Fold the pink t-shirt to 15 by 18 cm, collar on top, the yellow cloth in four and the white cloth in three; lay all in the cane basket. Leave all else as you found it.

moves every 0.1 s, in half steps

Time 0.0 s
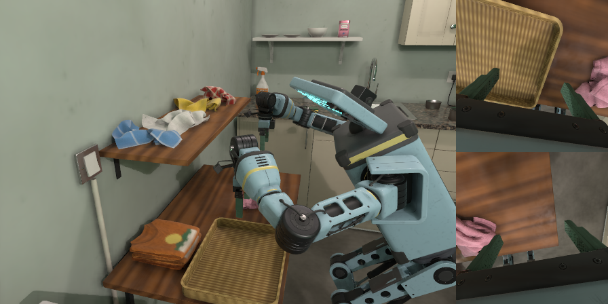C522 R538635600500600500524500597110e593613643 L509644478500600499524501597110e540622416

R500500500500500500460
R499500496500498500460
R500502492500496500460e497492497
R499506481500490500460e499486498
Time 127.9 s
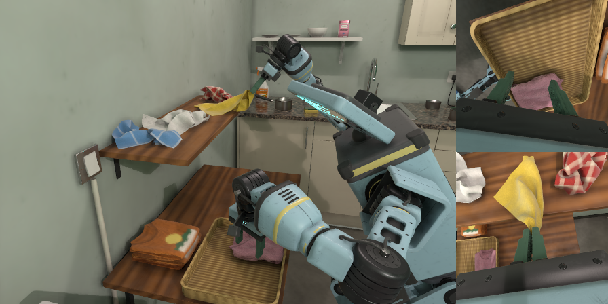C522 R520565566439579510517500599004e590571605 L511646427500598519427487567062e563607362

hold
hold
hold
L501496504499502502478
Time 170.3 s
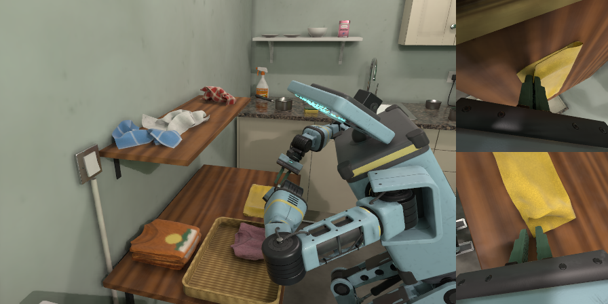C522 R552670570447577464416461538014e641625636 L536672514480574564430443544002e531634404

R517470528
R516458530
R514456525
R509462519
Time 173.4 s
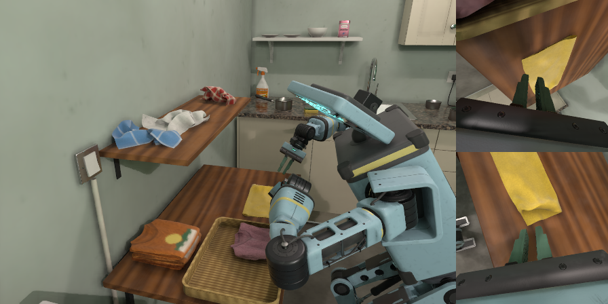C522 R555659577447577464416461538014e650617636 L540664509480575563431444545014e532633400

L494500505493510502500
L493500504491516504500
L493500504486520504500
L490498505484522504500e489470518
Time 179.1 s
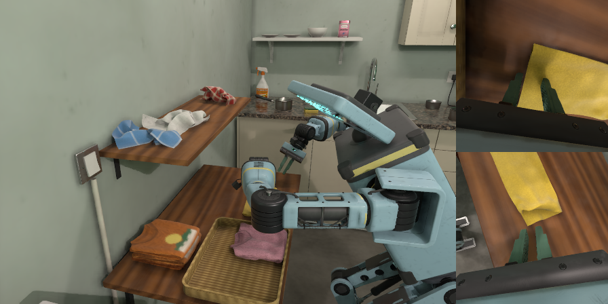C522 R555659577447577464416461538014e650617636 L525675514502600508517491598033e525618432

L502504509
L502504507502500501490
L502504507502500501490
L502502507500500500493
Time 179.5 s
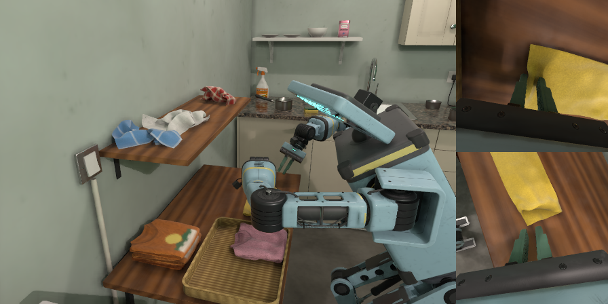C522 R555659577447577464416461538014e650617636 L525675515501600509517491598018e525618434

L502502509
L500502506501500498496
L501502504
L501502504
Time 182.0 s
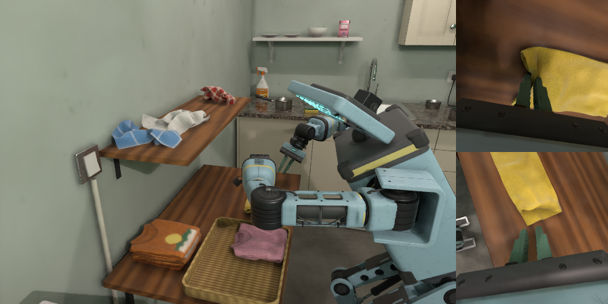C522 R555659577447577464416461538014e650617636 L526673518502599510518489598007e525618436

L501472511504500499500
L502466513506502500500
L504462514506502500500
L502462513506502500500
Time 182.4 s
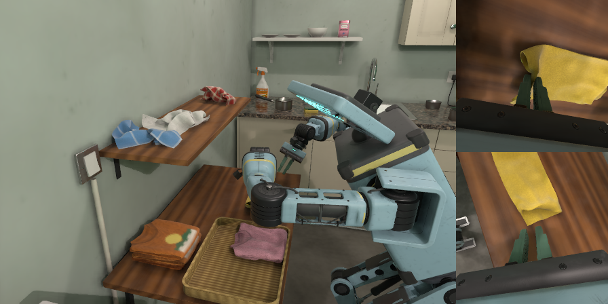C522 R555659577447577464416461538014e650617636 L526666521502599515519485597007e525616436

L502466513506502500500
L500478508
hold
L500500500501500498500
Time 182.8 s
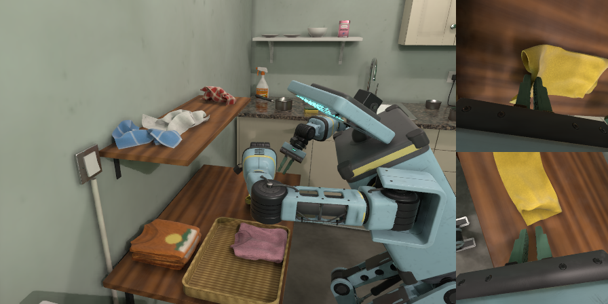C522 R555659577447577464416461538014e650617636 L526662523503599517520483597007e525614437

hold
hold
L501494502
L502484507502500501500e501484504
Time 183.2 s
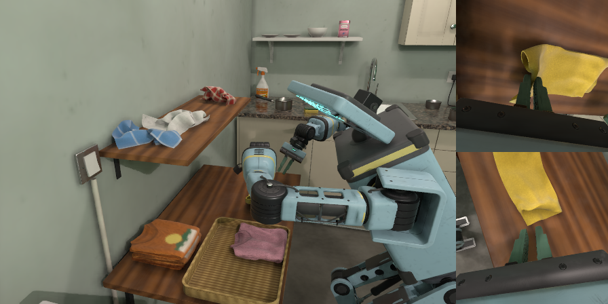C522 R555659577447577464416461538014e650617636 L526661523503598517520482596007e525614437

L502470513504500499500
L503458518507500498500
L506446523509500498500
L507440527509502498500
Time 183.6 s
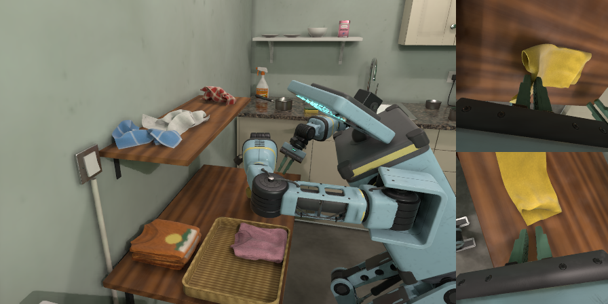C522 R555659577447577464416461538014e650617636 L527651527504597523520477595007e525610438

L506438529509502496500
L506438531511500497500
L508438531511500499500
L508438531509502498500e506468523
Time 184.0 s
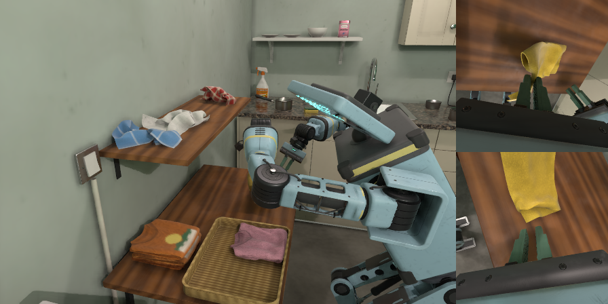C522 R555659577447577464416461538014e650617636 L529637534506595530520469593007e526605442

L506440535509502496500
L506442537511504497500
L506440537513504498500
L506440535511502497500
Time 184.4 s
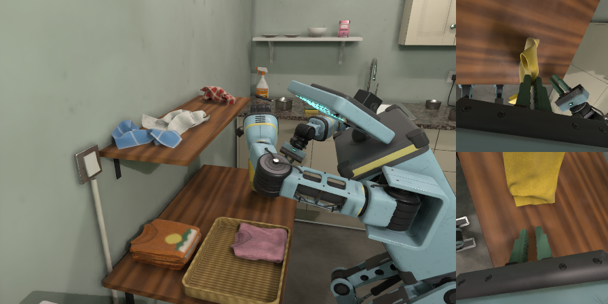C522 R555659577447577464416461538014e650617636 L530624542509592538521461590007e528600448

L507440533509502498500
L507440527506502500500
L505444520504502499500
L502450513e514470517
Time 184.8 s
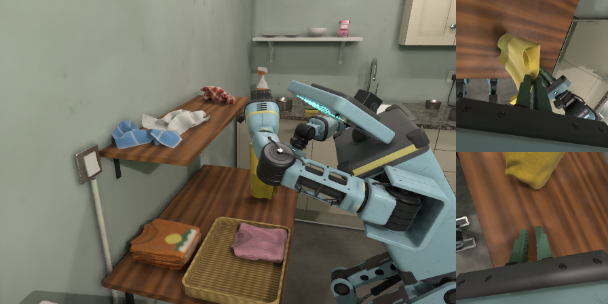C522 R555659577447577464416461538014e650617636 L532611547511591541522458588007e531594454

L502464509e512474510
L501478504
hold
L500498500
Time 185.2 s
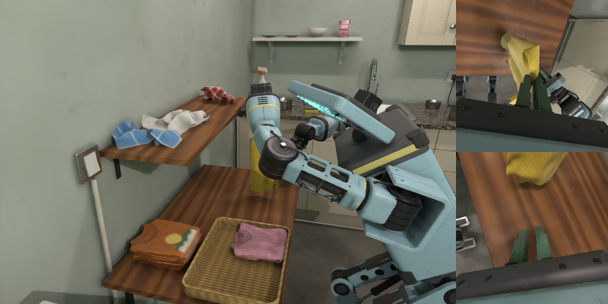C522 R555659577447577464416461538014e650617636 L532607548511591541522458588007e532590456

hold
hold
hold
hold
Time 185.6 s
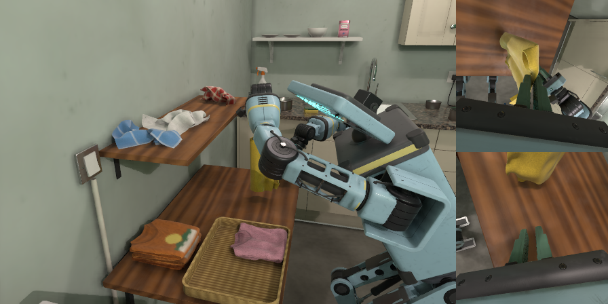C522 R555659577447577464416461538014e650617636 L532607548511591541522457588007e532590456

hold
hold
hold
hold
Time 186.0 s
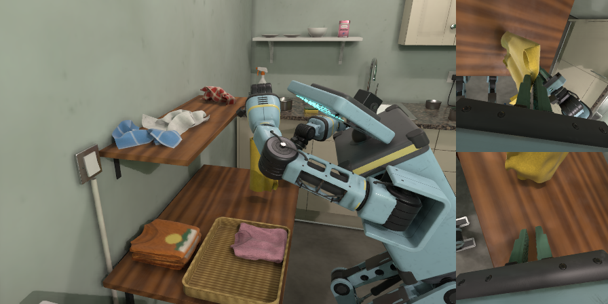C522 R555659577447577464416461538014e650617636 L532607548511591541522457588007e532590456

hold
hold
hold
hold
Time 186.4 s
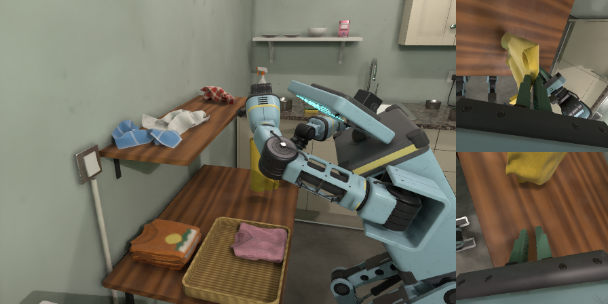C522 R555659577447577464416461538014e650617636 L532607548511591541522457588007e532590456

hold
hold
hold
hold
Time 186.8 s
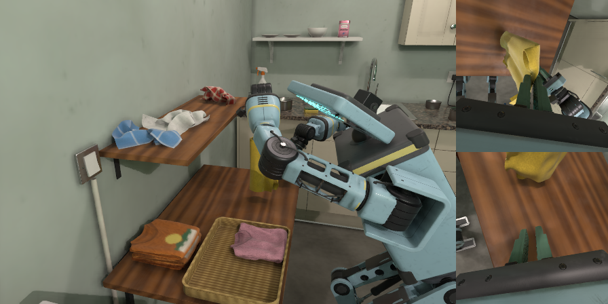C522 R555659577447577464416461538014e650617636 L532607548511591541522457588007e532590456

hold
hold
hold
hold
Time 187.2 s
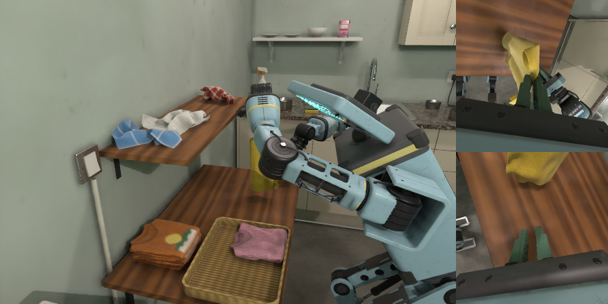C522 R555659577447577464416461538014e650617636 L532607548511591541522457588007e532590456

hold
hold
hold
hold
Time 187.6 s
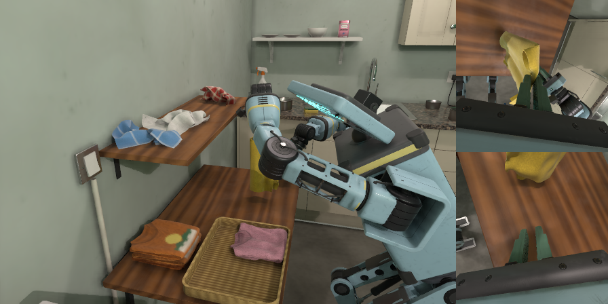C522 R555659577447577464416461538014e650617636 L532607548511591541522457588007e532590456

hold
L498498493
L496500486498500501500
L493500473
L492500464496500501500
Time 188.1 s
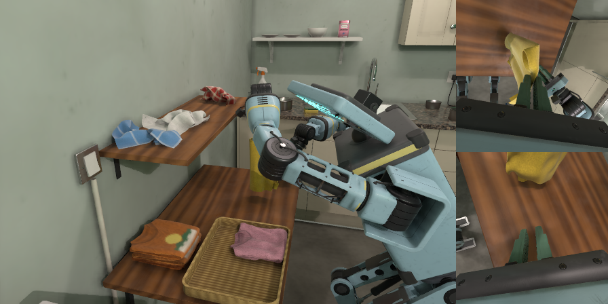C522 R555659577447577464416461538014e650617636 L531607545510591540522459588007e532590453

L488500455493500502500
L487502450493500502500
L488502449493500502500
L489502451491500502500
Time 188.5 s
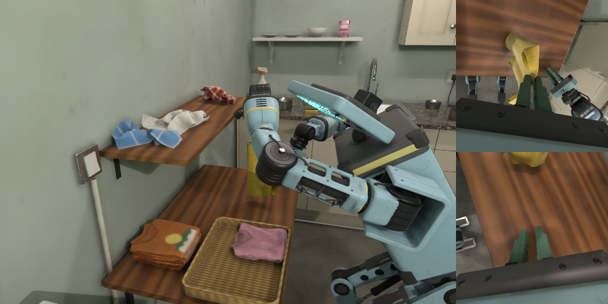C522 R555659577447577464416461538014e650617636 L528608534509593536523463590007e530590446

L490502455491500502500
L489502457493500502500e499490468
L489504457493500502500e499492468
L491502460491500502500
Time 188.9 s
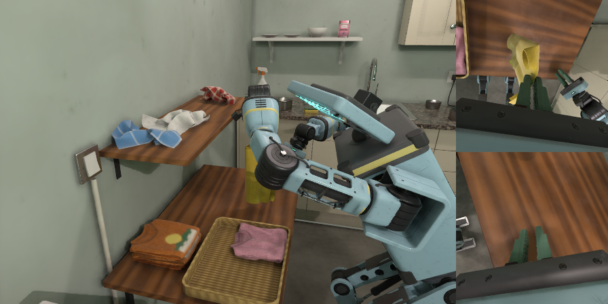C522 R555659577447577464416461538014e650617636 L526608525507595531523469592007e529589439

L490504462491500502500
L490506464493500502500
L492516464491500502500
L493526467489500503500
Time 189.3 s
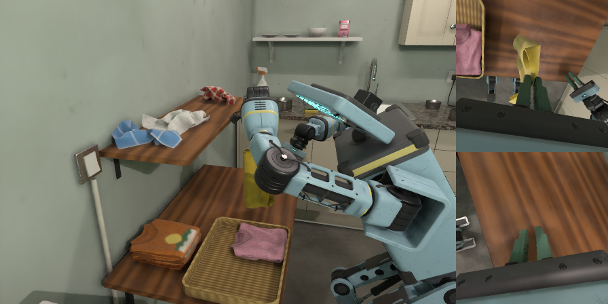C522 R555659577447577464416461538014e650617636 L524610517506597525524475594007e528590434

L495534482491500502500
L500536500494500500500
L503536518496500501500
L506534529496500501500
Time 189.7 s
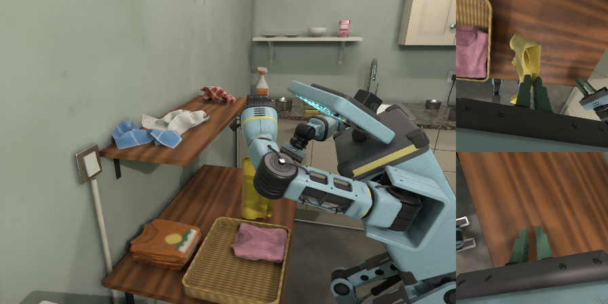C522 R555659577447577464416461538014e650617636 L524618516505598519524480595007e528593434

L509532534498500501500
L509530534
L509528534
L508526536498500499500
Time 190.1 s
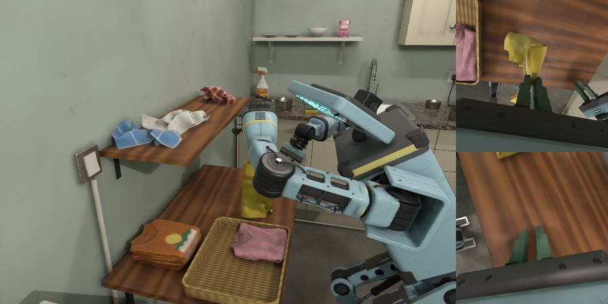C522 R555659577447577464416461538014e650617636 L526624523504598518524481595007e527596441

L508526536e503504532
L508528536499500502500e504502530
L508528531
L508530531
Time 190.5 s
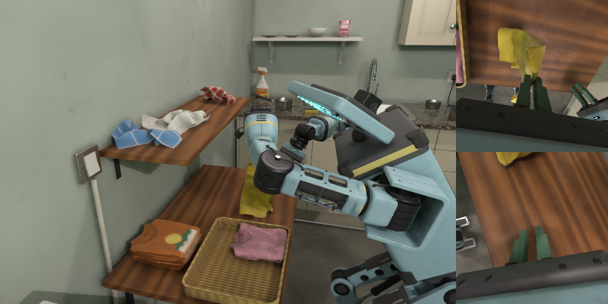C522 R555659577447577464416461538014e650617636 L527630531504598517524482595007e528597447

L508532531
L508532531
L508532529
L508532529
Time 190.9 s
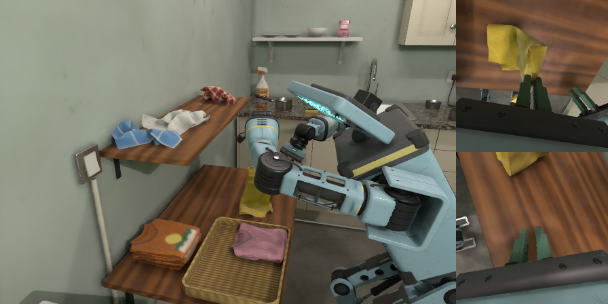C522 R555659577447577464416461538014e650617636 L529637537504598517524483595007e529601453

L506532531
L506532531
L508534529
L507532527
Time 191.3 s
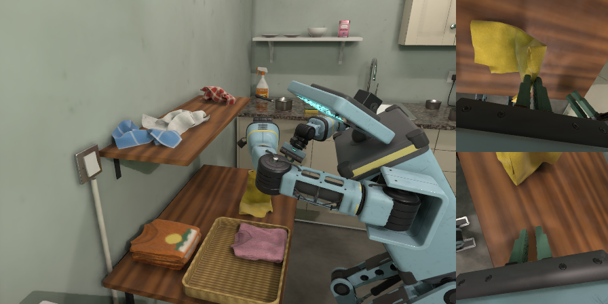C522 R555659577447577464416461538014e650617636 L531645544504598517524482595007e530604459

L505530524
L504526522
L506518516
L504510509
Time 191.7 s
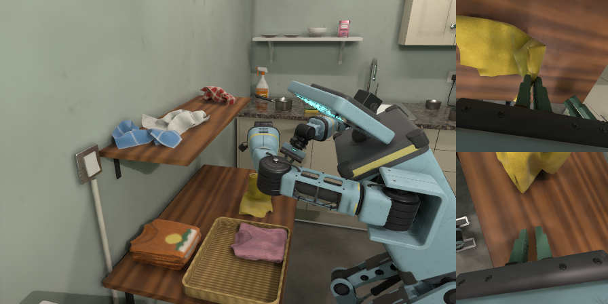C522 R555659577447577464416461538014e650617636 L532650549504598517524482595007e531607463

L501504504
Le501492502
hold
hold
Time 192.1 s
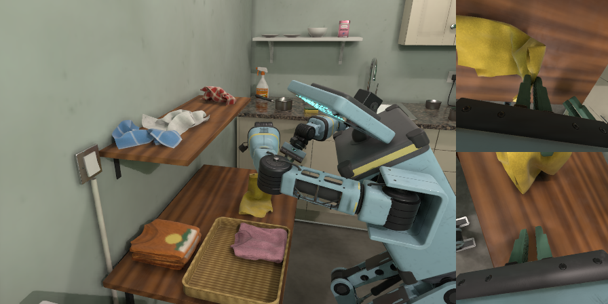C522 R555659577447577464416461538014e650617636 L532651549503598517524483595007e532606464

L501502504502500499500
L503500511
L506500523507500498500
L509502534509500496500
